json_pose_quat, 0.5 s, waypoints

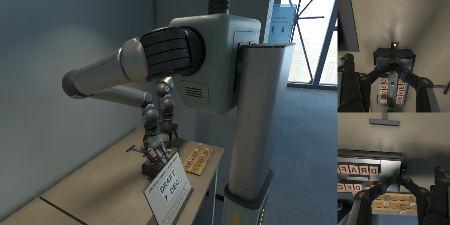R 356 -104 868, 0 0 -100, 33 -94 0, 8, tips 0 -14 142, 23 91 138, 0 12 144, -23 91 139. L 319 60 867, 0 0 -100, 98 19 0, 9, tips 0 13 141, 23 -91 139, 0 -13 144, -23 -87 141. Base. Camera -237 598 1423, 59 -71 -37, -77 -63 -3
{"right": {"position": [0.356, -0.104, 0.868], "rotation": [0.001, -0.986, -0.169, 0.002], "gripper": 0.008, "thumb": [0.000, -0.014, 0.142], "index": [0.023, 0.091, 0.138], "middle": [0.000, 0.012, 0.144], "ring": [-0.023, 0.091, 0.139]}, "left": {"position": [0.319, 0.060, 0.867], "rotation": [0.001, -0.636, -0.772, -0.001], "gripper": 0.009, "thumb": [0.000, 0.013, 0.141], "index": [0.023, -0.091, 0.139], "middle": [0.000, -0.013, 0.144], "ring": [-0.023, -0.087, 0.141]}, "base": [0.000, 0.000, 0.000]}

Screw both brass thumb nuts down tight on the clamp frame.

{"right": {"position": [0.355, -0.104, 0.865], "rotation": [-0.001, -0.952, 0.305, 0.003], "gripper": 0.000, "thumb": [0.000, 0.011, 0.128], "index": [0.023, 0.080, 0.144], "middle": [0.000, -0.026, 0.117], "ring": [-0.023, 0.085, 0.142]}, "left": {"position": [0.320, 0.060, 0.865], "rotation": [0.000, -0.646, -0.763, 0.000], "gripper": 0.000, "thumb": [0.000, -0.010, 0.128], "index": [0.023, -0.085, 0.142], "middle": [0.000, 0.026, 0.118], "ring": [-0.023, -0.088, 0.140]}}
